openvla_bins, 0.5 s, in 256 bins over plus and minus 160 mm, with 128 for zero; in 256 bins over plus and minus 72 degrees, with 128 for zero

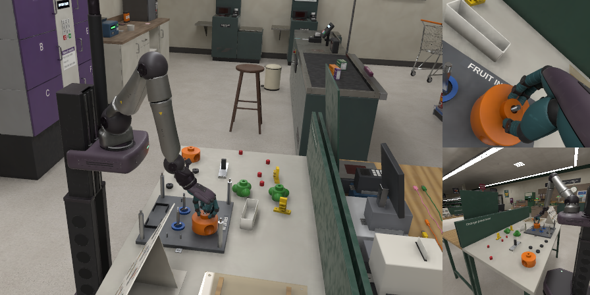R -60 250 1590, -3 91 40, 99 8 -13, 26, tips 15 24 124, 24 66 126, 6 65 125, -10 43 56, -22 42 51. Base. Camera 964, 4 -91 -40

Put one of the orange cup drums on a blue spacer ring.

129 127 128 128 127 128 82 126 105 134 130 144 132 128 139 131 128 128 128 128 128 128 128 128 128
